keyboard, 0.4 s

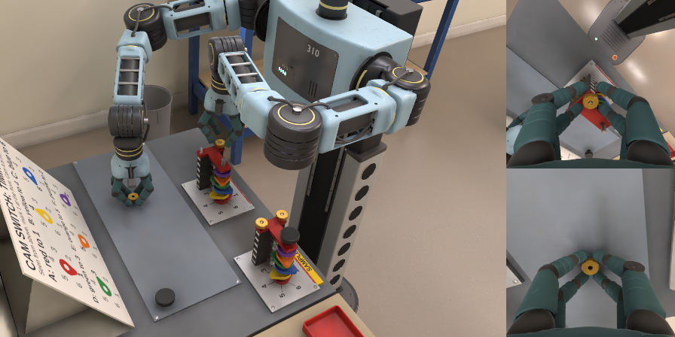R -210 865 868, 0 100 0, -97 0 -23, 6, tips 19 -11 131, 19 11 131, -19 11 131, -19 -10 131. L -9 738 963, 0 100 0, 98 0 -22, 14, tips 19 16 130, 19 -14 130, -19 -20 130, -19 20 131. Camera 887, 6 65 75, 100 -9 0

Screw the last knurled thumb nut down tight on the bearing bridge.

R> x6 thumb 0 4 -2 index 0 -5 -2 middle 0 -5 -2 ring 0 5 -2 L> a19 r15 s79 q13 z24 thumb 0 3 -1 middle 0 -1 0 ring 0 0 -1
